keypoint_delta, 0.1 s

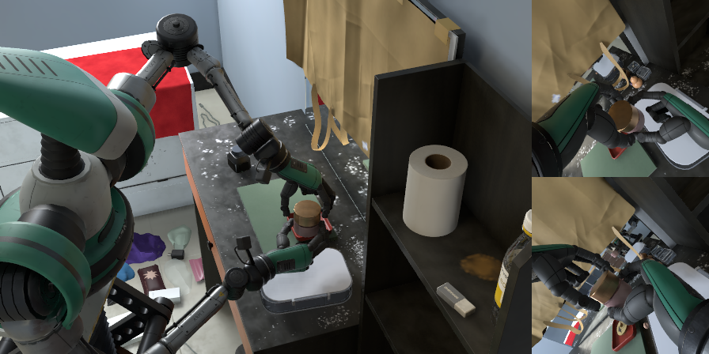R 46 1044 1140, 30 -1 95, 95 0 -30, 53, tips 15 13 124, 24 81 125, 6 80 125, -10 43 56, -22 42 51. L 45 1004 1146, 0 100 0, -100 0 1, 69, tips 15 -5 124, 23 -88 125, 7 -88 125, -10 -40 66, -21 -39 59. Camera 1181, -3 62 78, 100 4 0

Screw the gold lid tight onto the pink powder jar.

R500500499514500496486500505t504541488i498478496m500483496r500500500l500500500 L501499499502501462495501539t500500500i500500500m500500500r500500499l500500500
